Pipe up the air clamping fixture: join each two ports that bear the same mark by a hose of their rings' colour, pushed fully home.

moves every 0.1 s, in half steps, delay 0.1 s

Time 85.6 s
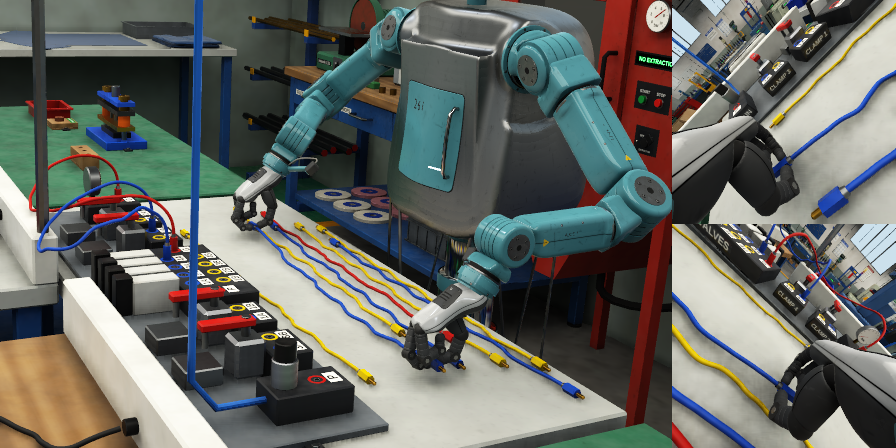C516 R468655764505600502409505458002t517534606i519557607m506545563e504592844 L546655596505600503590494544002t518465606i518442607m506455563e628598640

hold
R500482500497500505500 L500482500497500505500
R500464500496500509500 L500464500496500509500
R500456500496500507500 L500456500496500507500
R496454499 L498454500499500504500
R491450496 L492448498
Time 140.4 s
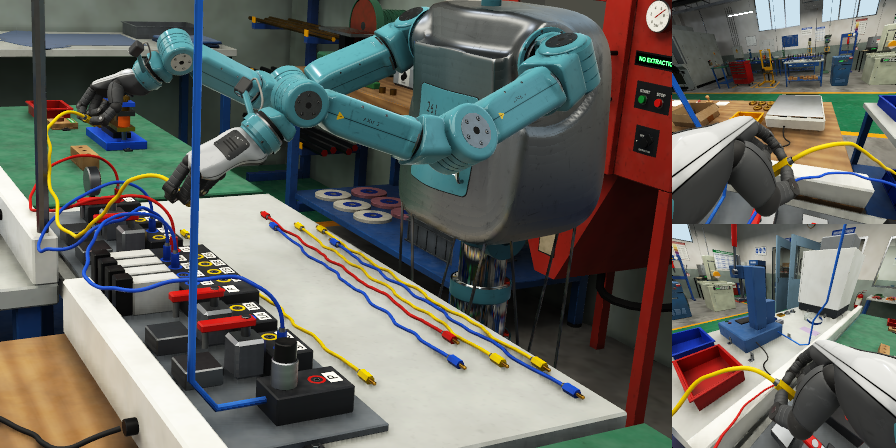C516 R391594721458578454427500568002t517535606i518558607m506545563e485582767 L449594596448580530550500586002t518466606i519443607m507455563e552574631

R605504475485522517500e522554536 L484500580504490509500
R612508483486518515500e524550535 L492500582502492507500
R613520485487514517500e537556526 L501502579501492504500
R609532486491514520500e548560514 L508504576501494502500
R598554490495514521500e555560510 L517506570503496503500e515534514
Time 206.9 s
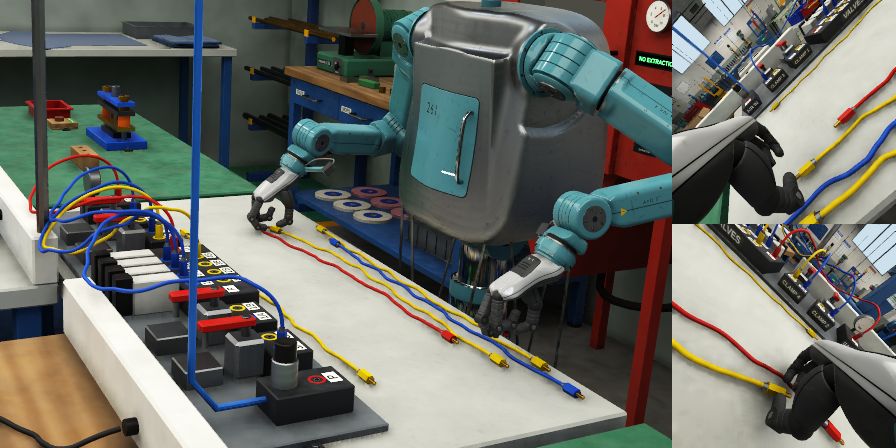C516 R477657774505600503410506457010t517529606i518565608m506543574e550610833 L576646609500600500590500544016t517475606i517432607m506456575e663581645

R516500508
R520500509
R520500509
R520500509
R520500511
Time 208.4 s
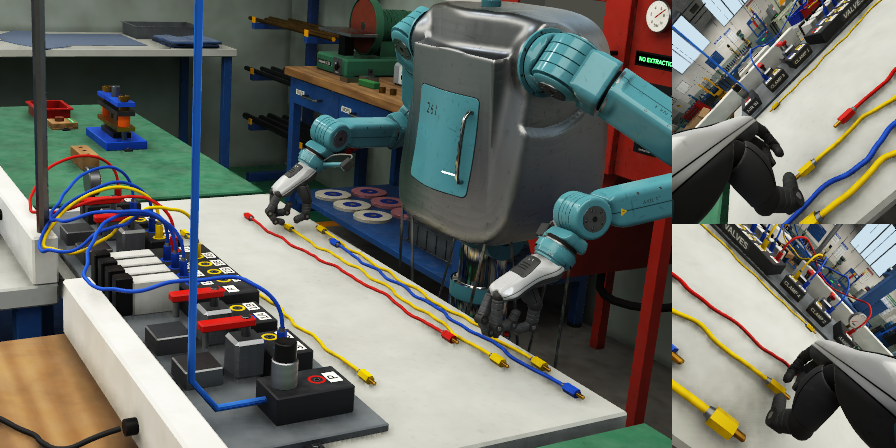C516 R486654780503600502410504457010t517529606i518565608m506543574e560604839 L576646609500600500590500544016t517475606i517432607m506456575e663581645

R492464516499500504500
R492466515499500504500
R496480509
R497492503500500502500
hold
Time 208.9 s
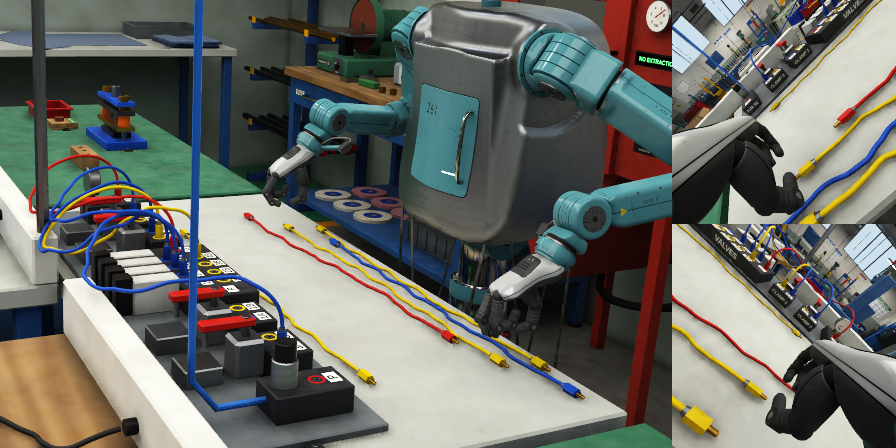C516 R483646784500600501410501456010t517529606i518565608m506543574e559600843 L576646609500600500590500544016t517475606i517432607m506456575e663581645

R500500500
hold
hold
R508518485501496496500t500497500i500502500 L491526512501502496500t500499500i500501500
R515534473501494494500 L482550520504502493500t500496499i500504499m500500498
R516542469504494493500t500498500 L483552516t500499500i500501500m500500499
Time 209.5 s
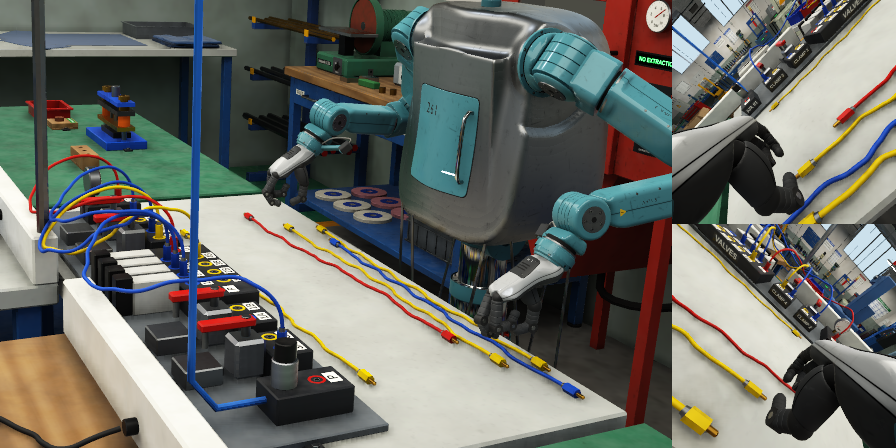C516 R483646784500600501410500456010t517529606i518565608m506543574e559600842 L576646609501600500590499544016t517475606i517432607m506456575e662582645

R513540472503494495500 L492542508501500496500t501495499i501504499m500500498
R508532484501496496500 L499534506t500501501i500499501m500500501
R504528493 L500526502t500501500
R502524499 L500516500
R500520500 L500508500
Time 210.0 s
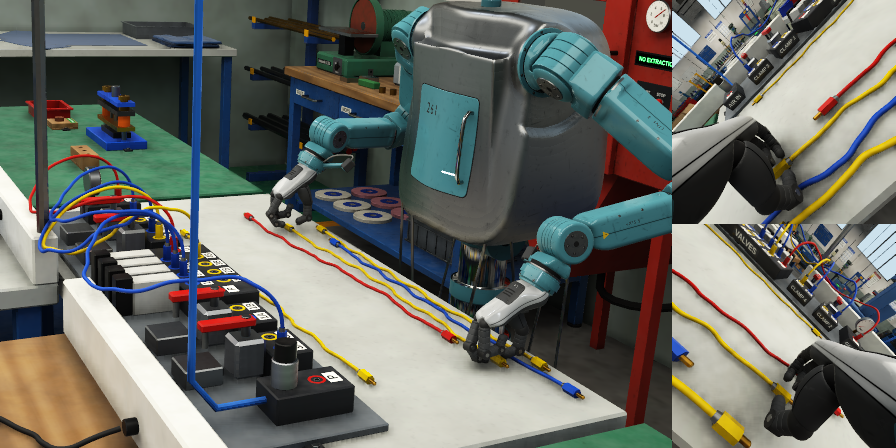C516 R487656777505600503412506452014t518526606i518567608m506543574e558605838 L573658613505600502590495543012t517472606i518434607m507456574e658588645

R500514500 L502508500
R500508500 Li499498501
Ri499501501 Li499497501
hold
Ri499502502 Lt500501501i499497502
Li499497502
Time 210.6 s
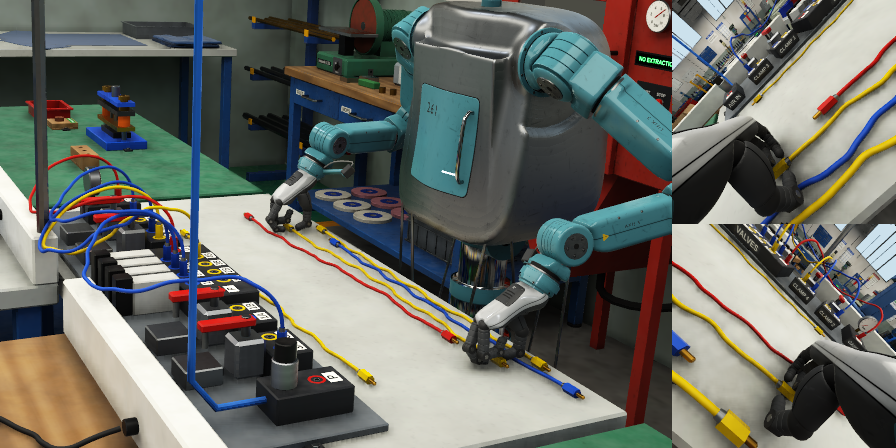C516 R487659777504600502412504452013t518526606i518566606m506543574e559605838 L573659612504600502590496543013t517473606i518434607m507456574e658589645

Li499496503
Rt500505500i500497502 Lt500495501i500503502
Lt500495500i500503501
Ri500496501 Li500504501
Rt500503500i500496500 Lt500496499i500505500
Ri500496500
Rt500502500i500496501 Li500504501
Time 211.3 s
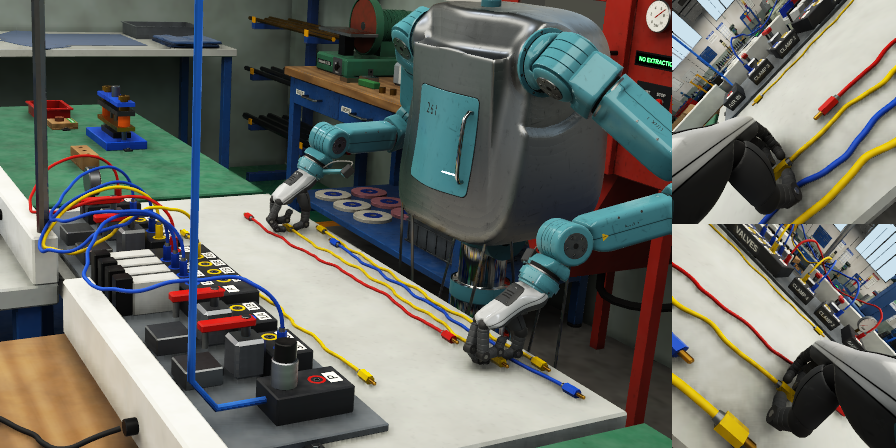C516 R487658777504600502412504452007t518531606i518563607m506543574e559605838 L573658612504600501590496543008t517470607i518438607m507456574e658589645

Rt500502500i500496501 Lt500497500i500504501
Rt500501500i500501501 Li500504501
Rt500500499i500499500m500500499 Lt500500499i500501500
Rt500501498i500498499m500500497 Lt501497498i501503499m500500498
Lt501496498m500500497
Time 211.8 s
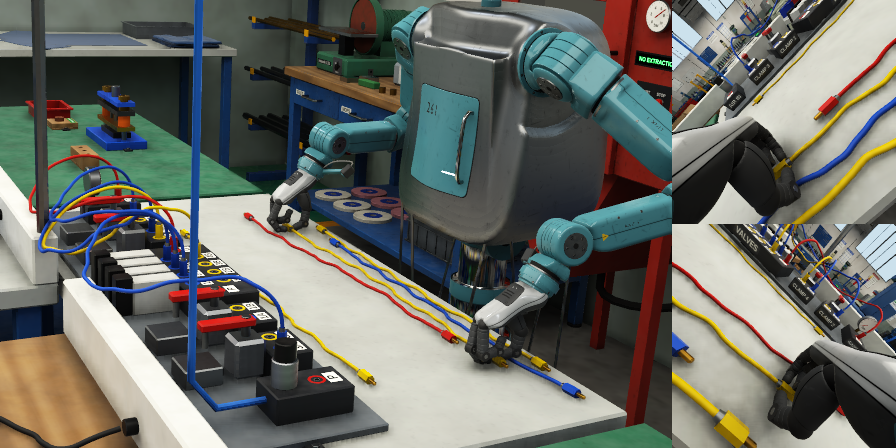C516 R487659777504600502412504452004t517533606i518561607m506543574e559605838 L573658612504600501590496543004t517468607i518442608m507456574e658589645

Rt500503499i500497500m500500497 L503508503m500500497
Rm500500497 Lm500500497
Rm500500497 Lm500500497
Rm500500497 Lm500500497
Rt501504499i501496500m500500497 Lt500496499i500505499m500500497
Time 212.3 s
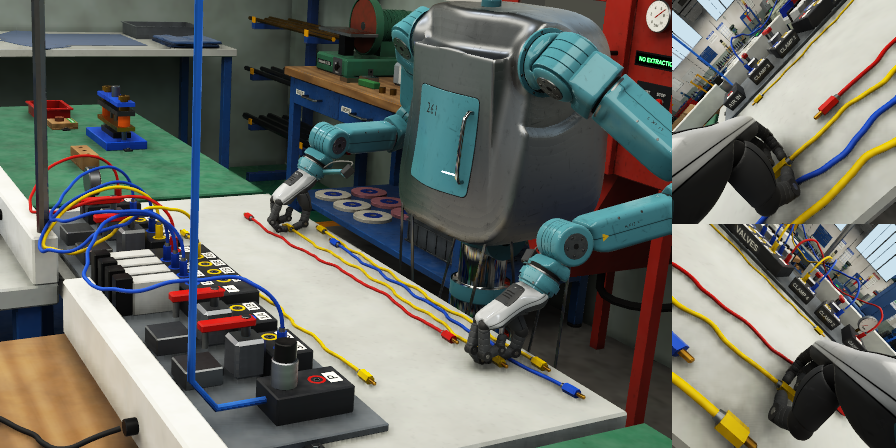C516 R487659777504600502412505452003t517534606i518559607m506543568e559605838 L573658612504600501590496543003t518467606i519442607m507456569e658589645

Rt501507497i501493498 Lt501493497i501508497m500500497
Rt502510495i502491496m500501498 Lt501490495i502510495m500500497
Rm500501498 Lm500500497
Ri501491496m500501498 L503506503
R502498500t501510496i501492497m500501498 L501500502m500499498
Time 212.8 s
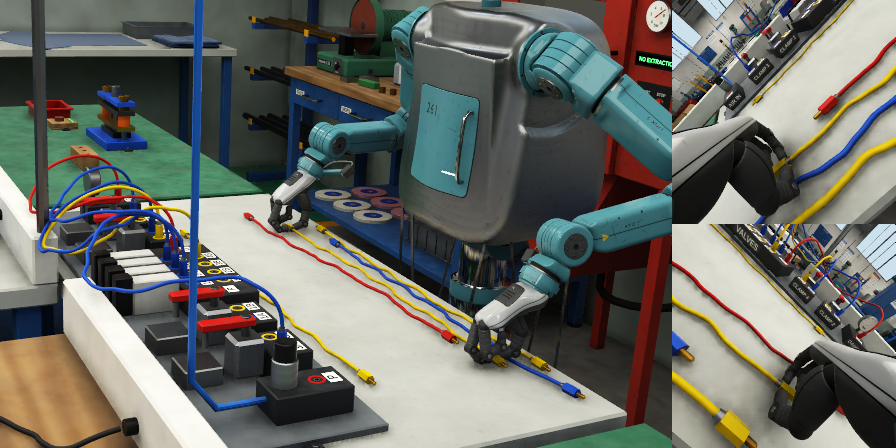C516 R487659777504600502412505452002t518535605i519558606m506544565e559605838 L573659612504600501590496543002t518466605i520442606m507456565e658589645

R502490500 L501492502i500510496
R500480500 L501482502
R500476500 L500476500t501492496i501509496
R502484500 L500482500t501495498i501506498m500500501
R500494500
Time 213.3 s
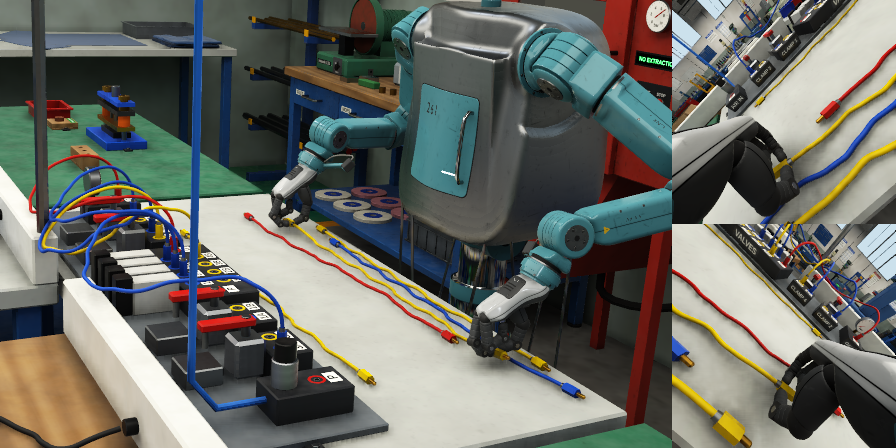C516 R487655777505600502412505452002t518535606i519558607m506545563e558604839 L573655613505600502590495543002t518466606i519443608m507455563e659587644

Li501506497m500501502
Lt501492497i502508496
hold
R500490500499500504500 L500492500499500504500t500491496i501509495
R502474500493500511500 L500474500495500511500
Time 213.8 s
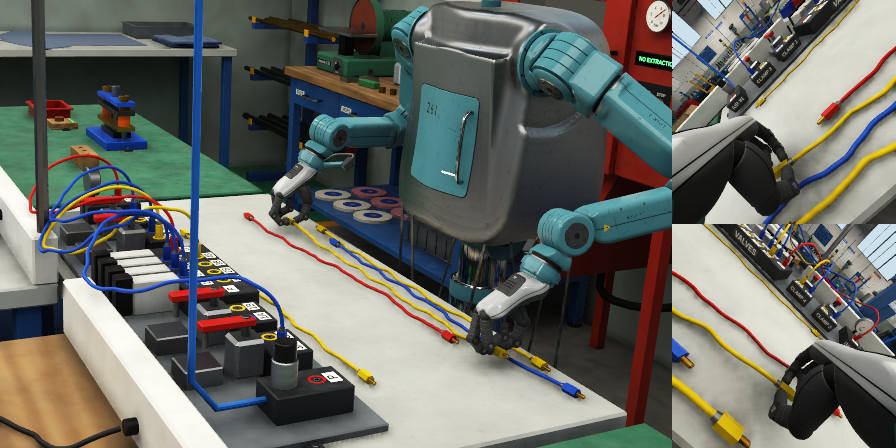C516 R487655777505600502412505452002t518535606i519558607m506545563e558604839 L573654613504600502590495543001t518466606i520443608m507456565e659587644

R500462500492500515500 L500462500494500515500t501490495i502510494m500499499
R496460499493500513500 L496458499495500513500
R487458495493500511500 L485456494495500511500t501489494i502511493
R476456488494500509500 L474454487497500512500
R467452483492500508500 L465452485497500512500
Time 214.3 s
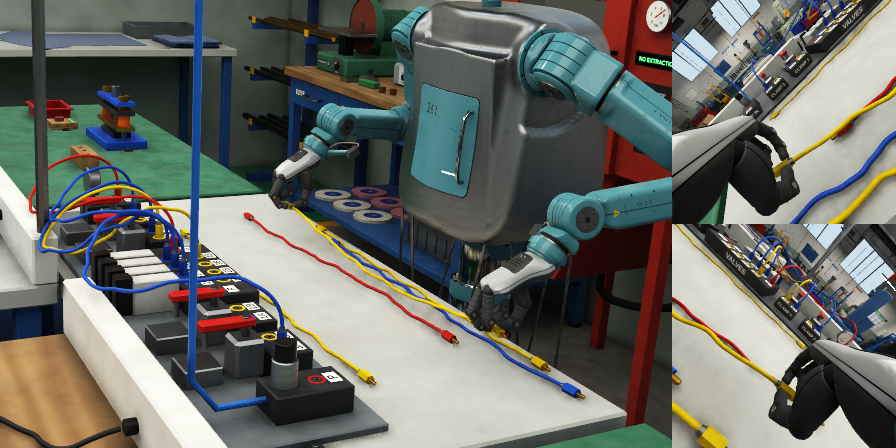C516 R485645777494600496412493452002t518535606i519558607m506545563e561602841 L571644612493600497590507543001t518465606i521443608m507455564e662584648

R459450481489500510500 L457450481497500514500m500500499
R452446478489500512500 L450448477496500516500
R447444474488500514500 L442444475498500518500
R439440470486500515500 L435440471498500518500
R432436468486500515500 L428438467497500520500
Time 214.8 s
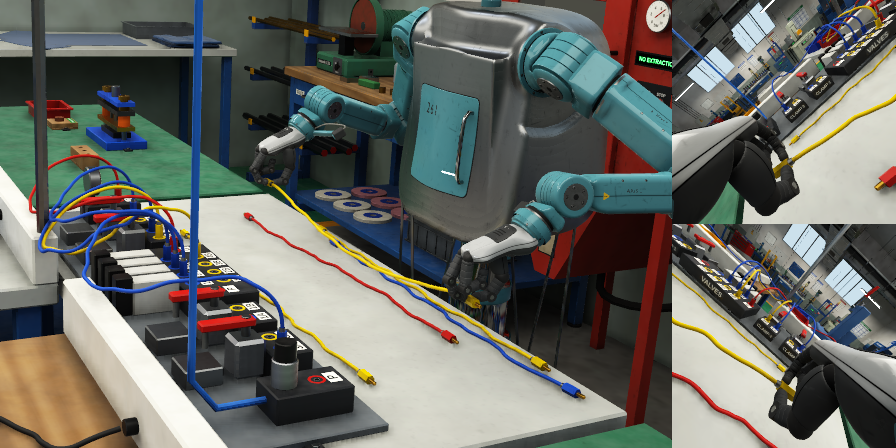C516 R473631770484598487414480454002t518535606i519558607m506545563e552604839 L557630606480598495588521543001t518465606i521443608m507455563e658585642

R426436465486502513500 L424438466497498520500
R425438462485502511500 L421438463497496520500
R421442462485502509500 L417440462500492516500
R419446461486504507500 L415444462502488515500
R416450458488506505500 L413450462503484513500
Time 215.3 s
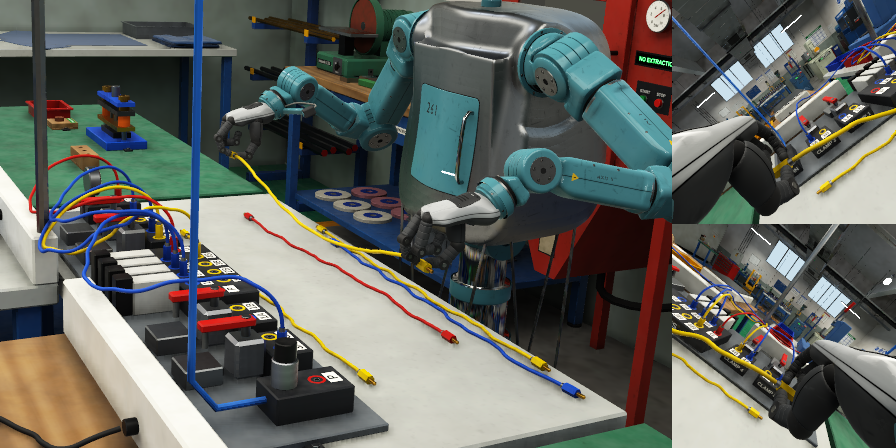C516 R452614760474593475416466458002t518535606i519558607m506545563e532607833 L536614597465593492582535546001t518465606i521443608m507455563e645588630

R414454456487508501500 L411454459506480510500
R412456455488510497500 L409456459508476508500
R410462455489510495500 L407460458510472509500t502489494m500500499
R412466455489512493500 L409466461511472507500
R416472456490512491500 L413472462511470505500
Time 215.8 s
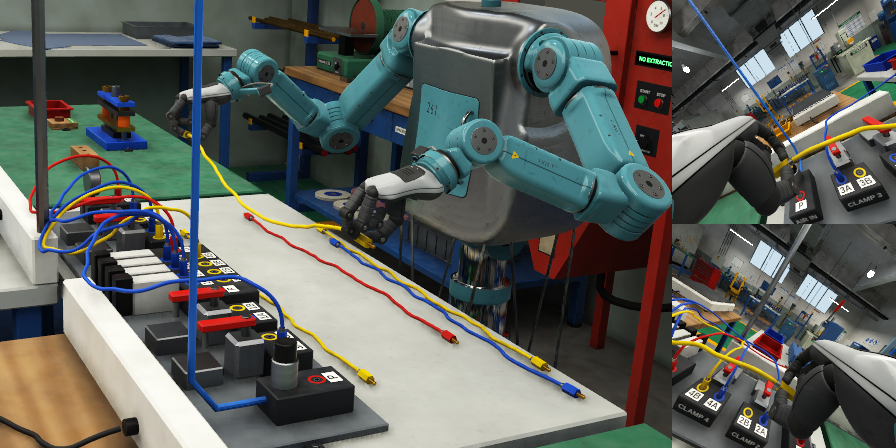C516 R432604750473591469413463468002t518535606i519558607m506545563e510606817 L515604587460591491569537562001t518465606i521443608m507455563e619592620

R423474454490512491500 L416476464513470505500
R430478451490512491500 L420478467515470508500
R435482448488512489500 L425480471515470508500
R439486446488512489500 L428484476513470507500
R446488445488512491500 L429488478512470509500
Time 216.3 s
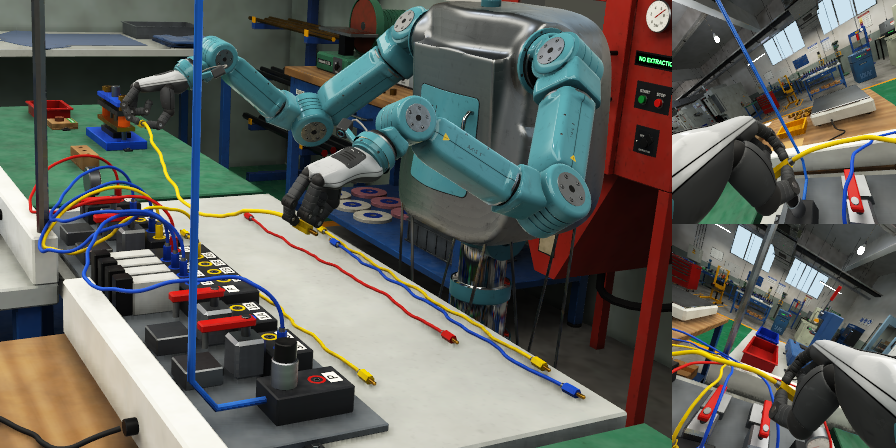C516 R410597736479590462406470482002t518535606i519558607m506545563e494599798 L491597577457590491546530584001t518465606i521443608m507455562e589593621

R453490443486512490500 L433490479514470510500
R460492438486514490500 L438492482514470512500
R465494435485514488500 L442496485513472514500
R472498433485512488500 L446500486513472514500
R478500431484512490500 L449500489515472516500
